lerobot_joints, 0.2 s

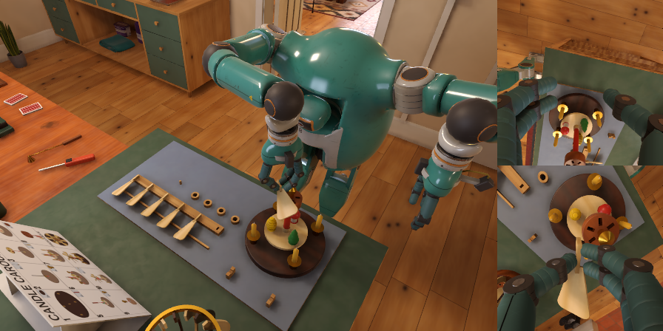R joints 116 21 -70 64 104 -99 -75, 475 81 283, -6 2 -100, -80 59 5, 3, tips 0 -11 146, 12 8 146, -12 10 147. L joints 92 96 -57 110 -69 102 49, 392 365 306, 0 0 -100, 99 17 0, 50, tips 0 34 145, 12 -33 147, -12 -33 147. Torso joints 467. Base. Camera 946 321 850, -59 -41 -69, -58 81 0
{"right_j1.pos": 116.0, "right_j2.pos": 21.3, "right_j3.pos": -70.3, "right_j4.pos": 63.7, "right_j5.pos": 104.3, "right_j6.pos": -99.2, "right_j7.pos": -74.6, "right_grip.pos": 3, "right_thumb_x.pos": 0.0, "right_thumb_y.pos": -11.3, "right_thumb_z.pos": 145.5, "right_index_x.pos": 11.5, "right_index_y.pos": 8.0, "right_index_z.pos": 146.1, "right_middle_x.pos": -11.5, "right_middle_y.pos": 10.0, "right_middle_z.pos": 146.8, "left_j1.pos": 92.2, "left_j2.pos": 95.9, "left_j3.pos": -57.5, "left_j4.pos": 109.7, "left_j5.pos": -69.5, "left_j6.pos": 102.1, "left_j7.pos": 49.3, "left_grip.pos": 39, "left_thumb_x.pos": 0.0, "left_thumb_y.pos": 34.0, "left_thumb_z.pos": 145.2, "left_index_x.pos": 11.5, "left_index_y.pos": -32.7, "left_index_z.pos": 146.5, "left_middle_x.pos": -11.5, "left_middle_y.pos": -32.7, "left_middle_z.pos": 146.6, "t1.pos": 467.1, "forward.pos": 0.0, "left.pos": 0.0, "turn_left.pos": 0.0}

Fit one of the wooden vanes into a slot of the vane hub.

{"right_j1.pos": 118.8, "right_j2.pos": 15.4, "right_j3.pos": -69.0, "right_j4.pos": 57.8, "right_j5.pos": 103.8, "right_j6.pos": -101.1, "right_j7.pos": -83.0, "right_grip.pos": 0, "right_thumb_x.pos": 0.0, "right_thumb_y.pos": 0.1, "right_thumb_z.pos": 140.8, "right_index_x.pos": 11.5, "right_index_y.pos": 0.5, "right_index_z.pos": 142.7, "right_middle_x.pos": -11.5, "right_middle_y.pos": 0.2, "right_middle_z.pos": 143.0, "left_j1.pos": 92.2, "left_j2.pos": 95.8, "left_j3.pos": -57.5, "left_j4.pos": 109.7, "left_j5.pos": -69.5, "left_j6.pos": 102.1, "left_j7.pos": 49.4, "left_grip.pos": 40, "left_thumb_x.pos": 0.0, "left_thumb_y.pos": 34.3, "left_thumb_z.pos": 145.2, "left_index_x.pos": 11.5, "left_index_y.pos": -33.3, "left_index_z.pos": 146.5, "left_middle_x.pos": -11.5, "left_middle_y.pos": -33.3, "left_middle_z.pos": 146.6, "t1.pos": 467.1, "forward.pos": 0.0, "left.pos": -0.2, "turn_left.pos": 0.0}
